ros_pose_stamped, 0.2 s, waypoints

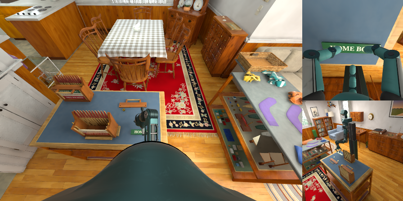R 403 57 938, -6 -4 -100, -44 -89 6, 66, tips 0 -41 148, 36 21 148, -36 21 149. Base. Camera 103 1 1693, 59 1 -81, 1 -100 0
pose: {position: {x: 0.4032, y: 0.0571, z: 0.9376}, orientation: {x: 0.973, y: -0.229, z: -0.025, w: 0.028}}
gripper: {position: 0.0659}
thumb: {thumb_x: 0.0000, thumb_y: -0.0413, thumb_z: 0.1483}
index: {index_x: 0.0358, index_y: 0.0206, index_z: 0.1482}
middle: {middle_x: -0.0356, middle_y: 0.0206, middle_z: 0.1487}
base: {forward: 0.0000, left: 0.0000, turn_left: 0.000}

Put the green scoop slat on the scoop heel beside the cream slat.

pose: {position: {x: 0.4017, y: 0.0550, z: 0.9168}, orientation: {x: 0.965, y: -0.258, z: -0.041, w: 0.013}}
gripper: {position: 0.0657}
thumb: {thumb_x: 0.0000, thumb_y: -0.0414, thumb_z: 0.1484}
index: {index_x: 0.0355, index_y: 0.0209, index_z: 0.1483}
middle: {middle_x: -0.0354, middle_y: 0.0209, middle_z: 0.1488}
base: {forward: 0.0000, left: 0.0000, turn_left: 0.001}
